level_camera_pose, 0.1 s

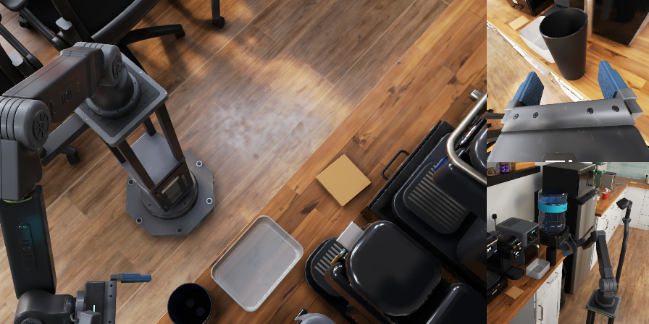R -186 861 22, 94 32 5, 6 0 -100, 94. Camera 966, 0 94 34, 100 0 0
R454715255594532505506500400094

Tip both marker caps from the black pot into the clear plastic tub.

R460720256596526506506500400094
